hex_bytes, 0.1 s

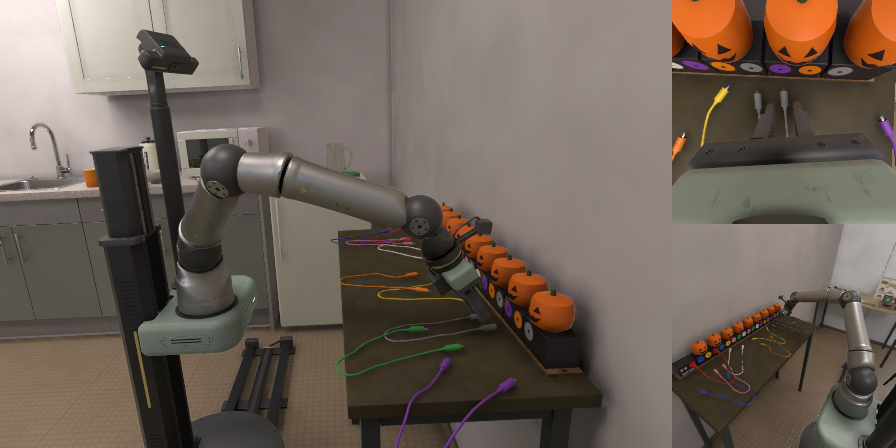R 252 371 703, 51 86 7, 15 0 -99, 25. Base. Camera 418, -1 26 97, 100 5 0

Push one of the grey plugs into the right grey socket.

7FB8008798098177F7C68800800800
